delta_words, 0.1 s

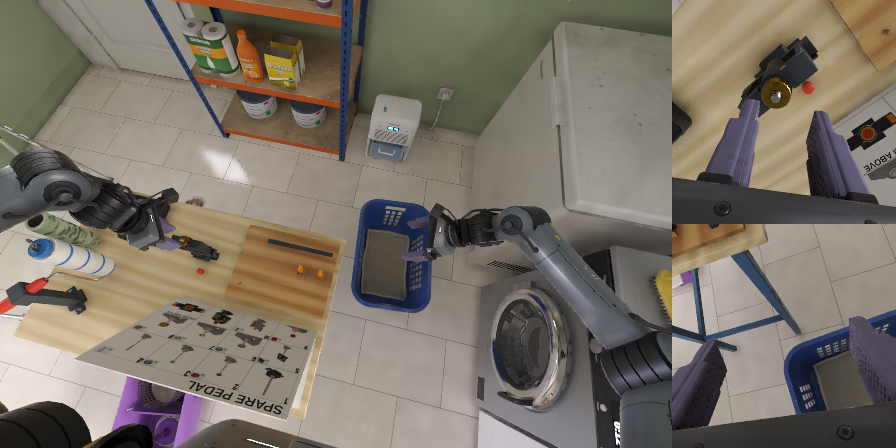R 210 751 242, -64 76 12, 30 11 95, 94. L -410 650 217, 3 100 4, 43 2 -90, 38. Base. Camera 845, 0 93 36, 100 0 0

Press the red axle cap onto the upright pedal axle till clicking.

R right 0 L down 1 near 5 tipaway 4 ccw 7 tipright 3
